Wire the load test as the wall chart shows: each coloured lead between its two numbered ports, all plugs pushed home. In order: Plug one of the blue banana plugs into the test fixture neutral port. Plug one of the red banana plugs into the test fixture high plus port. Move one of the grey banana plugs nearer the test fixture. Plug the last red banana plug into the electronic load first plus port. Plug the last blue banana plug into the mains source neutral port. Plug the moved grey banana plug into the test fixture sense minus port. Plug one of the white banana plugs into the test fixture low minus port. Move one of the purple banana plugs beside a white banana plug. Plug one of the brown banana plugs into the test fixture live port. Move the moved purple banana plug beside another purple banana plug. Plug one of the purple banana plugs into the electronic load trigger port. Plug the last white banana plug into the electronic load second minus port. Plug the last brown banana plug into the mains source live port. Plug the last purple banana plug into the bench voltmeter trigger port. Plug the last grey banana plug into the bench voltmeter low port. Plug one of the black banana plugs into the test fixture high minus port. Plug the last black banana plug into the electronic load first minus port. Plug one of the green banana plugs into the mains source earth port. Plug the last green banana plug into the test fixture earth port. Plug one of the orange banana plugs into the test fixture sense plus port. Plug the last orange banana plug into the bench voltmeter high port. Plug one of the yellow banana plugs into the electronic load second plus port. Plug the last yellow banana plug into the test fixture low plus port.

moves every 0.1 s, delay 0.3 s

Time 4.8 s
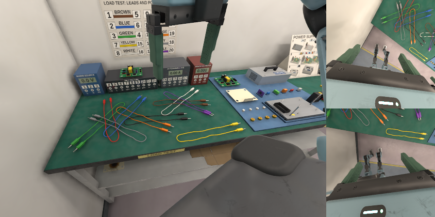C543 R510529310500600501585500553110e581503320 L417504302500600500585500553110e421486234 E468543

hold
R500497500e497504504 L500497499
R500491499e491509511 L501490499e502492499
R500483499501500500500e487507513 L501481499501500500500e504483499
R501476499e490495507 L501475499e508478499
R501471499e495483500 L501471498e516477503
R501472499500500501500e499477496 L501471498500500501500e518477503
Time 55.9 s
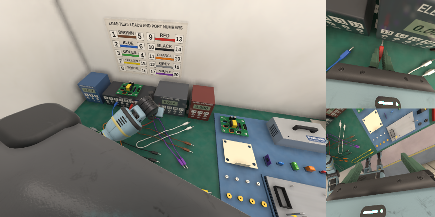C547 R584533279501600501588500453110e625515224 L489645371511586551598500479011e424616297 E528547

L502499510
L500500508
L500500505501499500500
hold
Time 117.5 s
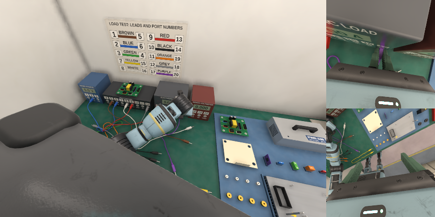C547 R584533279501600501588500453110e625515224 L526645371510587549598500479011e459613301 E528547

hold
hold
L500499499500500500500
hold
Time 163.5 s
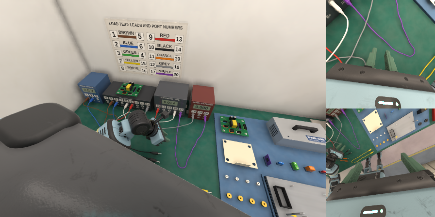C547 R584533279501600501588500453110e625515224 L503641327550585515528501404024e408616286 E528547

L487503488499510501500
L498504495
hold
hold
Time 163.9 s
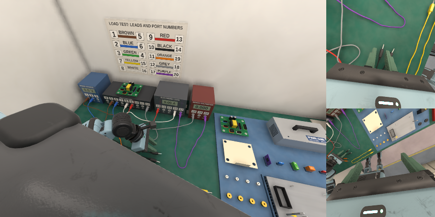C547 R584533279501600501588500453110e625515224 L489642316550586499497500400024e392606285 E528547

hold
L500501500
L499505501
L497510502500499500500
L496516502500498500500
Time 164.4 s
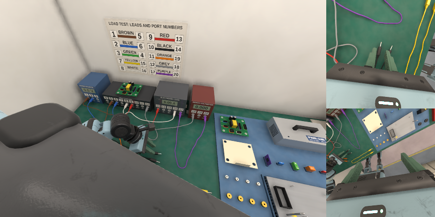C547 R584533278501600501588500453110e625515224 L488643314550586496493500400024e391605285 E528547

L496520502
L498520501500499500500
L499517501
L500511500
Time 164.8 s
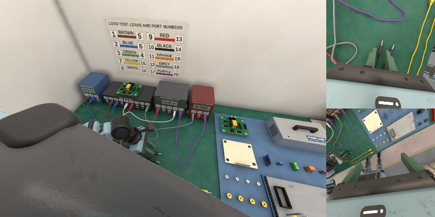C547 R584533278501600501588500453110e625515224 L487647315550586497494500400024e390606283 E528547

L500506499
hold
L500505500500500501476
hold
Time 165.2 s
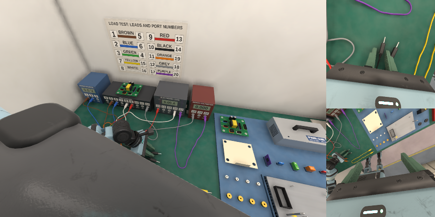C547 R584533278501600501588500453110e625515224 L487653315550586497495500400024e390607281 E528547

hold
L501505504
hold
hold
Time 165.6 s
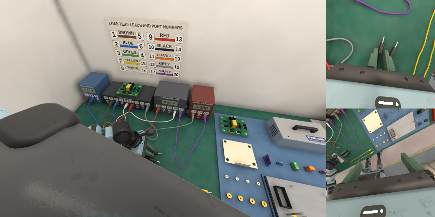C547 R584533279501600501588500453110e625515224 L487653315550586496494499400011e390607282 E528547

hold
hold
L501498504501498500500
L500489505501497500500
L498473508501493500500
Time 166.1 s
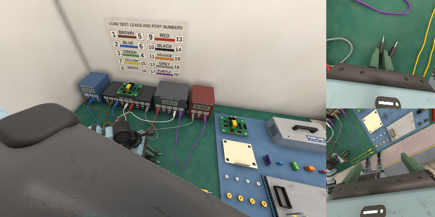C547 R584533279501600501588500453110e625515224 L487653315550587496494499400011e390607282 E528547

L493464514501488500500
L487473527500481500500
L481489538500475499500e497500494
L478497543500472499500e500504490
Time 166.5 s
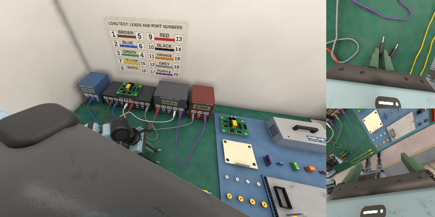C547 R584533278501600501588500453110e625515224 L486646317550587502503500400011e390606282 E528547

L477498543500471499500
L476497543501472500500
L476498543501472500500
L476497544501472500500
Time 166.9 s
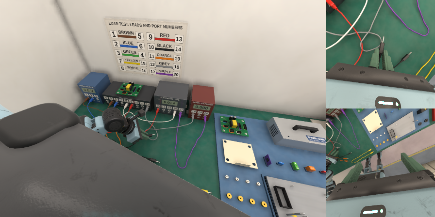C547 R584533279501600501588500453110e625515224 L478641333547586519538500408011e388605281 E528547

L475498543501471500500
L475498542501471500500
L475498542501472500500
L477501541501473500500
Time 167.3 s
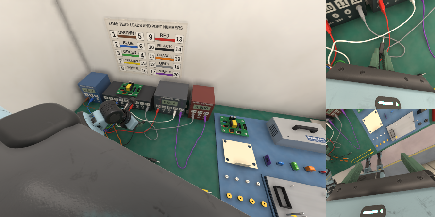C547 R584533279501600501588500453110e625515224 L467640352535586537573500431011e391608281 E528547

L480507537500475500500
L488513527500483500500
L495517516501491500500
L500512508
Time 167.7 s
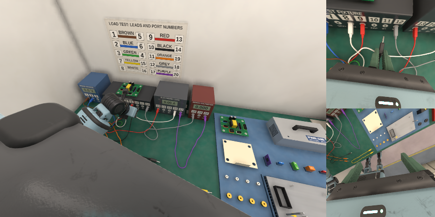C547 R584533279501600501588500453110e625515224 L457640370517586548594500466011e399611285 E528547

L501504505
L501500502500500500500
hold
hold
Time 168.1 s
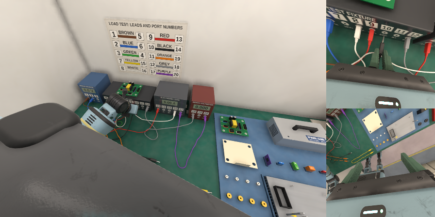C547 R584533279501600501588500453110e625515224 L455646376511585551598500478011e405614287 E528547

hold
L501501503500499500500
L502501507
L502500509500499500500
L502500509
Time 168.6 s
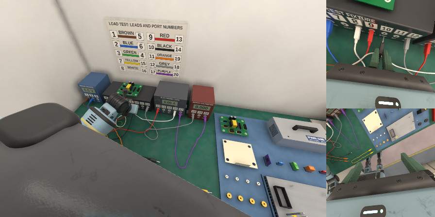C547 R584533279501600501588500453110e625515224 L456646376511586551598500479011e405614287 E528547

L502500509
L502500510
L501500509
hold
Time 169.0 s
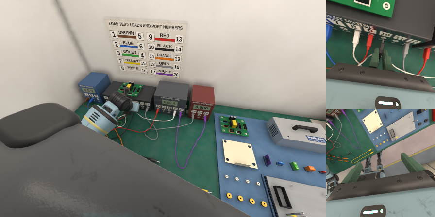C547 R584533279501600501588500453110e625515224 L456646380510586550598500480011e407614290 E528547

hold
L501500508
L502500511
L502500515
L502501517
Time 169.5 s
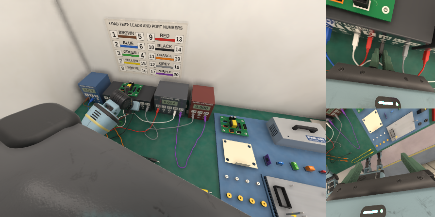C547 R584533279501600501588500453110e625515224 L457646381510586550598500480011e408613292 E528547

L502501516
hold
L501501508
L500501505
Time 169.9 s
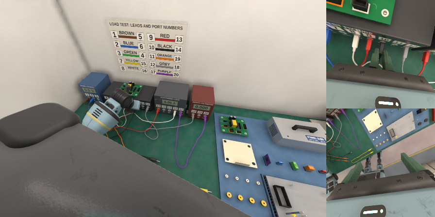C547 R584533279501600501588500453110e625515225 L457646384510587549598500480011e410613295 E528547

L500501504
hold
hold
L500500501500500500500
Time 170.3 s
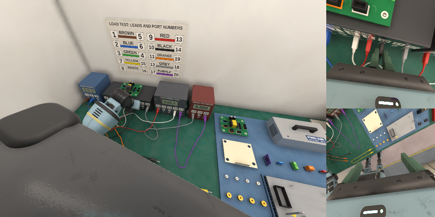C547 R584533279501600501588500453110e625515224 L457646383510587549598500480011e410613294 E528547

hold
hold
hold
L500500500500500500500
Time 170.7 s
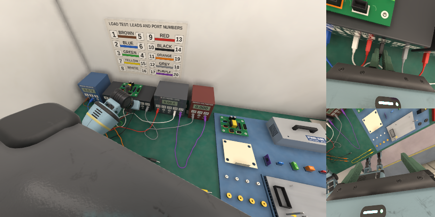C547 R584533279501600501588500453110e625515224 L457646383510587549598500480011e409613293 E528547

hold
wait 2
L500500500500500500513
hold
hold
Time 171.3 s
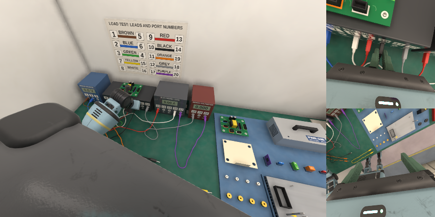C547 R584533279501600501588500453110e625515224 L457646383510587549598500480011e409613293 E528547

hold
hold
L500496499502500500500
L499489497502501500500
L501481487501506500500
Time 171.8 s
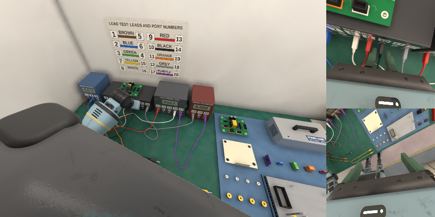C547 R584533279501600501588500453110e625515224 L457646383510587549598500480024e409613293 E528547

L505474474500513500500
L510478464500520500500
L516488460499525500500
L520497458499528500500
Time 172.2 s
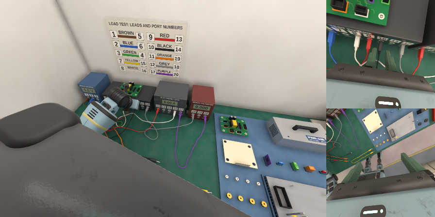C547 R584533279501600501588500453110e625515224 L458638377515586549596500471024e404611291 E528547

L521500457499529500500
L521501456499529500500
L521502456499529500500
L520504456499529501500
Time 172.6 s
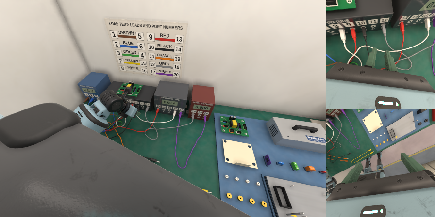C547 R584533279501600501588500453110e625515224 L464635362530586542581500441024e397609287 E528547

L519505456499528501500
L519505455499528500500
L518506456500528500500e494496498
L517508456500529500500e498498500
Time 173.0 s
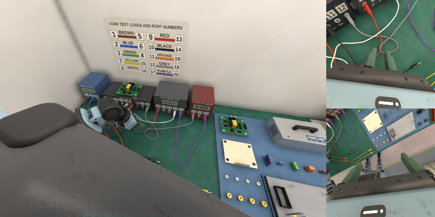C547 R584533279501600501588500453110e625515224 L473636343544586525549501413024e389605284 E528547

L517509456499529500500
L516509457499527500500
L515509459500526501500
L513508465500522501500
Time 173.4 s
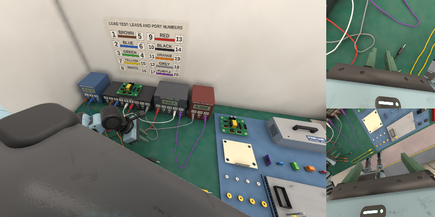C547 R584533279501600501588500453110e625515224 L480638324550586505509501400024e386602283 E528547

L509505475499516500500
L506504485499510500500
L505504493
L503503498
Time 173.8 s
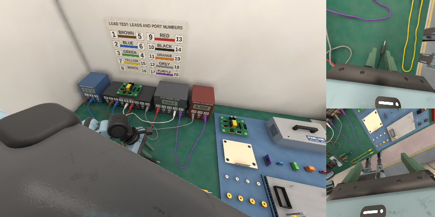C547 R584533279501600501588500453110e625515224 L486642308548587487474501403024e388603285 E528547

hold
hold
L500505501
L501510501500499500500
